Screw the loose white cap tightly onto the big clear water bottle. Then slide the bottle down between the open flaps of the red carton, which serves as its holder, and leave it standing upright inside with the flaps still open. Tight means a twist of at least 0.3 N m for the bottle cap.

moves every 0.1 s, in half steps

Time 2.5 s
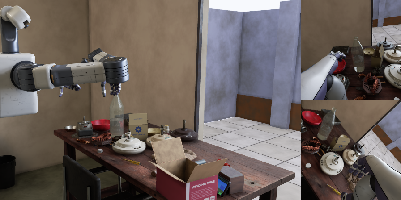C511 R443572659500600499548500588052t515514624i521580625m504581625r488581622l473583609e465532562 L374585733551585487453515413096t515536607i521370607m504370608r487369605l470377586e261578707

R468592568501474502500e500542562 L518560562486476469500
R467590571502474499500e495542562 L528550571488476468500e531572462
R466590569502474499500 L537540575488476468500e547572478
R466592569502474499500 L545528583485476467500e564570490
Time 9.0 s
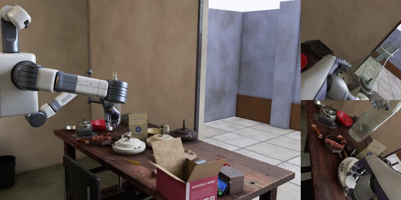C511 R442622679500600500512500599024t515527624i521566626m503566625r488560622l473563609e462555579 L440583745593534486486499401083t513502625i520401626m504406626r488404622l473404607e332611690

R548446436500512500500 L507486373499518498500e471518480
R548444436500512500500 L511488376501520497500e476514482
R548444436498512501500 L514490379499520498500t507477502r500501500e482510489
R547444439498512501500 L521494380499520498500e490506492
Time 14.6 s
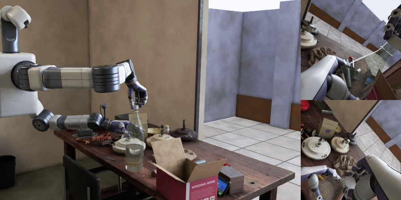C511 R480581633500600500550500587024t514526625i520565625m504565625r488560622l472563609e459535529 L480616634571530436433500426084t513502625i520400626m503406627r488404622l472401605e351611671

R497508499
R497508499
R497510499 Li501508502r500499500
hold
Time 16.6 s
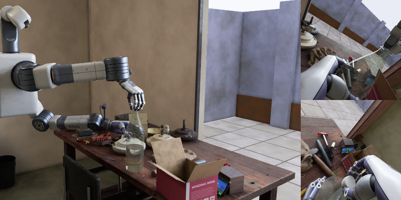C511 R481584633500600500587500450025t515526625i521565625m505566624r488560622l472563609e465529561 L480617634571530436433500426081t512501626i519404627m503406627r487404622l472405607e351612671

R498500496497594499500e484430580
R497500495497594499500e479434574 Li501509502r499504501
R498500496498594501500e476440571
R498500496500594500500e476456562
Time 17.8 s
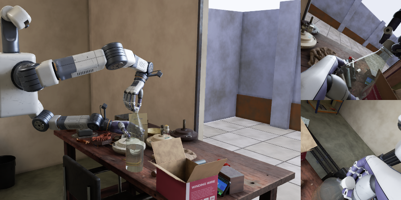C511 R481584632500600499446499416027t515523625i521565625m505565625r488560622l472563609e460518585 L480617634571530436433500426083t512501625i520401626m503406627r486404622l472405607e351611671

R495500498500492500500t500496500i500506500m500506500r500506500l500506500
R497500497501454502500t500491499i500512500m500511500r500513500l500516500
R497500499501414502500t500492499l500513500
R496498502500388500500t500494499m500506500r500511500l500511500
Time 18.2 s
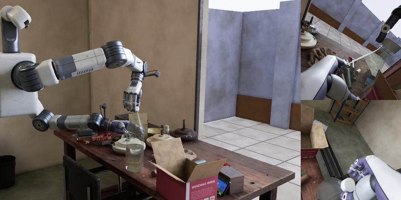C511 R481584632499600500480499402048t515514624i521577625m505576625r488573622l472578610e459516584 L480616634571530436433500426082t515501626i520401626m503406627r486405622l472405607e351611671

R496496502500384500500t500498500r500507500
R497496499500382500500t500502500m499501501e497462460
R497498499500382500500
R497498499500382500500t500503500 Lt505475501i501511502r500504501
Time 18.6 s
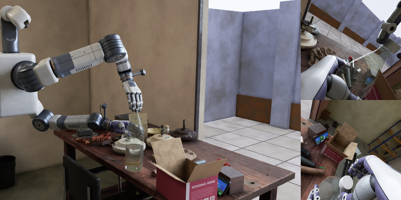C511 R481584632500600499557499418048t515515624i521578625m504578625r488578622l472581610e459510577 L480616634571530436433500426082t515501626i520401626m503406627r486405622l472405607e351611671

R497498499500382500500
R497498499501384502500e502484409
R497498499501382502500
R496498500500384500500e503520388 Lt504476501m501511499r500503500
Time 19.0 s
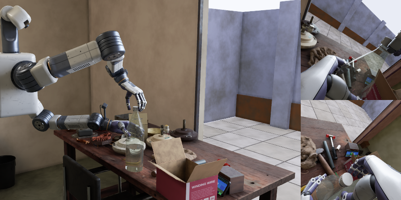C511 R480584632499600499596501473047t515516624i521578625m504578625r488578622l472581610e459507561 L480616634571530436433500426081t515500626i519402626m503406627r486405623l472405607e351611671

R496498500500382500500
R497498499502384499500
R499498498503384501500t500504500i500496500m500496500r500496500l500497499 Lt503477501r500504501
R499498498501396502500t500505500i500498500m500498500l500496499
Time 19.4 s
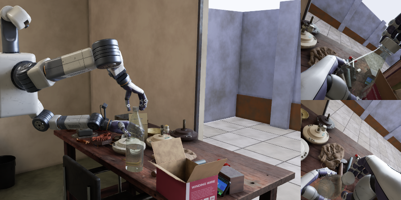C511 R480584632500600499587501550046t515516624i521578625m504577626r488578622l472580610e459514539 L480616634571530436433500426081t514500626i519402626m503406627r486404623l472405607e351611671

R499498498501406502500t501512498i500494499m500497499r500494500l500494500
R500498500502424499500t501517497i499492499m500497499
R500498500502456499500t501516497i499491499m500497499
R500498500t499493502i500499501m500500501r500502500l500502500
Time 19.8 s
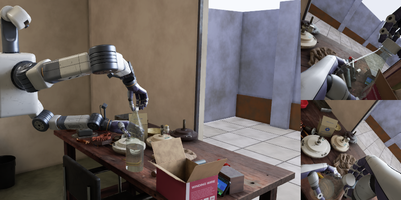C511 R480584632500600499551500586028t516530622i521573625m504573625r488572622l472574610e457518530 L480616634571530436433500426081t512501625i520403627m503406627r486404623l472405607e351612671

Rt499488503
Rt499486502i501500500
Rt500494500
Rt500499500
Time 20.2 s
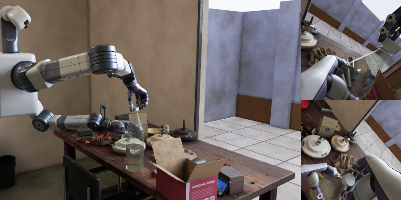C511 R480584632500600500551500586042t515518625i521575625m504574626r488575622l472577609e457519530 L480616634571530436433500426081t513501626i520403626m503406627r486404623l472405607e351611671

Rt500502500
R497500499
hold
hold
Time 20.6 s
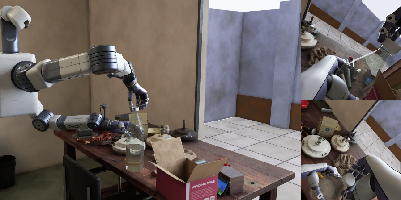C511 R480584632500600500551500586040t515520625i521575625m504574626r488575622l472577609e457519530 L480616634571530436433500426081t513501626i520403626m503406627r486404623l472405607e351611671

R499498503t500505500m500496500r500496500l500497500
R501496506t500506500i499500500m500494500r500494500l500496500
Rt500506500l500496500
Rt500506499m500494499r500494500l500495500
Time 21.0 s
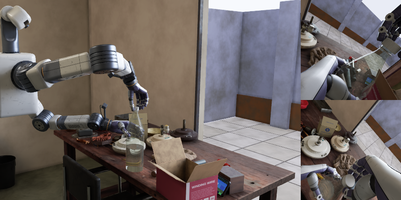C511 R481583633500600499551500586032t515525625i521575625m504569626r488569622l472573609e457518531 L480616634571530436433500426081t513501626i520403626m503406627r486404623l472405607e351611671

Rt500505499m500494499r500494500l500495500
R497498499500502500500t500505500m500499500r500494500l500495500
R497500499500514500500t500507498i500496499m501497499r500499500
R496500500500532500500t502523492i500487497m501493497
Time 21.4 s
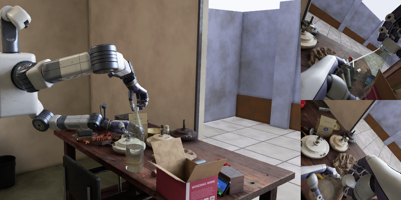C511 R481584633500600500555501583027t515529624i520573625m504569626r488564622l472568609e457518531 L480616634571530436433500426081t513500626i520403626m503406627r486404623l472405607e351611671

R496500500500560500500t504537483i500479495m501487495e508498523
R496498502500584500500t504536483i500480495m500486495
R496498502500596500500i499479494m500486494
R497498503499598498500t505535482i499478493m501485494
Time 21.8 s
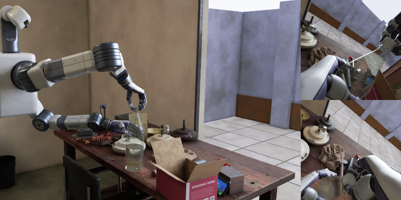C511 R480584633499600500587501550023t515532623i521572625m503568626r488565622l472567609e459517539 L480616634571530436433499426081t514500626i519403626m503406627r486405623l472405607e351611671

R496498502499600498500
R498498501499598498500
R498498501499598498500e504482599
R498500501498596501500
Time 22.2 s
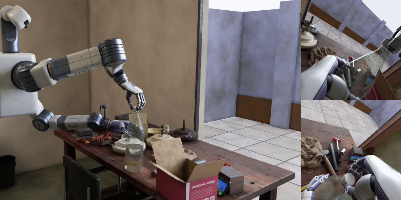C511 R480584633500600500598500478023t515533623i521572625m504568625r488565622l472567609e462513556 L480616634571530436433499426081t514500626i520403626m503406627r486405623l472405607e351611671

R498498501498582501500e495482579
R497498499498566501500
R497498497497546499500
R496498495500532500500t504528487i499481495m500487495
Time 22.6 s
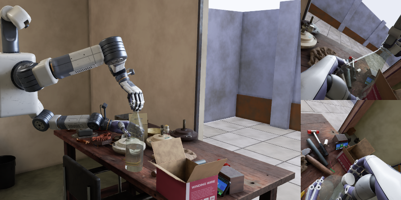C511 R480584633500600500582500443023t516533623i521572625m504568625r488565622l472567609e461511569 L480616634571530436433500426081t513501626i520403627m503406627r486405623l472405607e351611671

R498498496500520500500t503523491i499484496m500488496
R499498498500516500500
R497498499500512500500m501489496
R497498499500512500500
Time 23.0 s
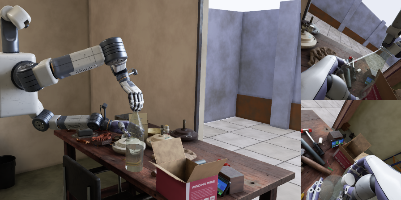C511 R480584633500600500574500433023t516532623i521572625m504568625r488565622l472567609e461512571 L480616634571530436433500426081t513501625i520403627m503406627r486404623l472405607e351611671

R497496499499512498500
R497496499499512498500
R497498499500512500500t503527489i499483496
R497498499500512500500t503531486i499481495m501488495
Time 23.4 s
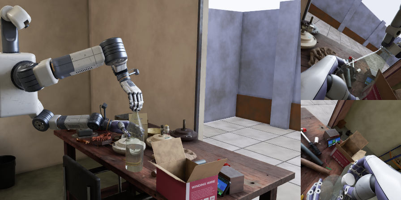C511 R480584633500600500568500427023t516532623i521572625m504568625r488565622l472567609e461512573 L480616634571530436433500426081t512501625i520403627m503406627r486404623l472405607e351611671

R497498499500512500500t504534484i499479494m501486495
R497498499500512500500t504536482i499478493m501486494
R497498499500512500500t505538481i499476492m500483493r500498500l500498500
R497498499500512500500
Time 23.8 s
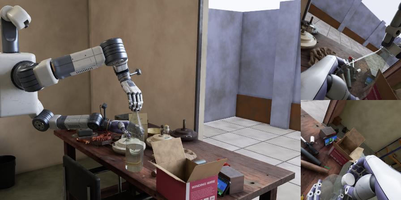C511 R480584633500600500563500422023t515532623i522572625m504568626r488565622l472567609e461513574 L480616634571530436433500426081t512501625i520403627m503406627r486404623l472405607e351611671

R497496499499512498500
R497496499497510499500
R497496499498508501500
R499498498500504500500
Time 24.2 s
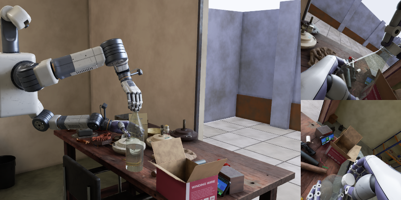C511 R480584633499600499557500418022t515532623i522572625m503567625r488563622l472566609e461513576 L480616634571530436433500426081t512501625i520403627m503406627r486404623l472405607e351611671

R499498498
hold
hold
R497496499500506500500
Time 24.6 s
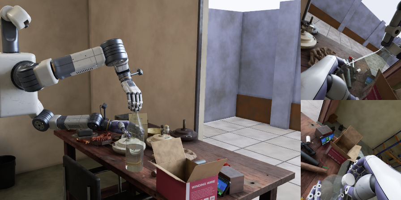C511 R480584633500600500557500418022t515532623i522572625m503567625r488563622l472566609e461514575 L480616634571530436433500426081t512501625i520403627m503406627r486404623l472405607e351611671

R497496499500512500500
R497498499500516500500 Lt507475501m500510499r501503500
R497498499500516500500
R497498499497516499500e495492513
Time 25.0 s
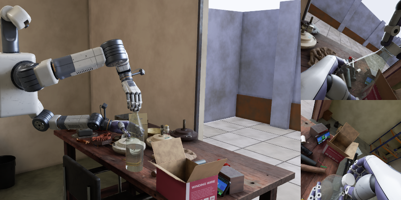C511 R480584633500600500550500413022t514532623i522571625m503567625r488563622l472566609e461514576 L480616634571530436433500426081t512501625i520403627m503406627r487404623l472405607e351611671

R498498501497516499500
R498496501500516500500e492486517 Lm500510500r500504501
R497496499500516500500t508537481i498476492
R497496499500516500500e492488512
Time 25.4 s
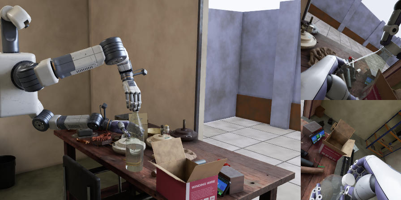C511 R480584633500600500539500408022t514532623i521571625m503567625r488563622l472566609e460512579 L480616634571530436433500426081t512501625i520403627m503406627r487404623l472405607e351611671

R497498499500516500500
R497498499500516500500 Lt508475501r499503500
R497496499499516498500
R497498499500512500500
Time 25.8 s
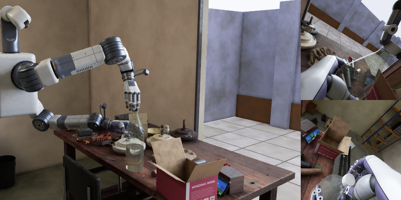C511 R480584634500600500530500405022t513532623i520571625m503567625r488563622l472566609e459512581 L480616634570530436432500426081t512501625i520403627m503406627r487404623l472405607e351611672

R497498499500500500500 L497496499500500500500
hold
R497498499
L498494501
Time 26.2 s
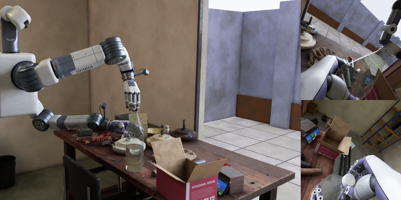C511 R480584634500600500532500405022t513532623i520571625m503567625r488563622l472566609e459512581 L480616634570530435432501427081t513501625i520403627m503406627r486404623l472405607e351611672

Li500509501r500504501
hold
R497498499500504500500
R497498499500508500500
